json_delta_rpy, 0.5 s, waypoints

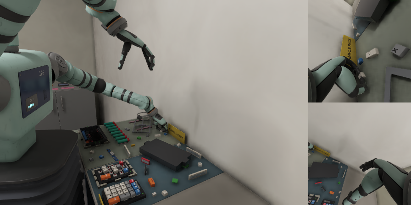R 405 5 1225, 0 0 -100, 100 0 0, 81, tips 13 -10 103, 18 89 104, 3 90 105. L 568 373 804, 19 25 -95, -79 62 1, 5, tips 15 -26 90, 16 -50 92, 5 -37 58. Base. Camera 390 -612 1297, 12 95 -30, 99 -12 2

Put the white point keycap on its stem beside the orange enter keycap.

{"right": {"position": {"x": 0.0, "y": -0.1, "z": 0.0}, "rotation": {"roll": 0.1, "pitch": 0.0, "yaw": 0.0}}, "left": {"position": {"x": -11.1, "y": -15.1, "z": 59.6}, "rotation": {"roll": 0.0, "pitch": 0.0, "yaw": -4.3}, "grip": 0.00, "thumb": {"thumb_x": 0.7, "thumb_y": -3.7, "thumb_z": -1.2}, "index": {"index_x": 0.5, "index_y": 3.4, "index_z": -1.3}, "middle": {"middle_x": 0.0, "middle_y": 0.0, "middle_z": -3.6}}, "base": {"forward": -0.1, "left": 0.0, "turn_left": 0.0}}
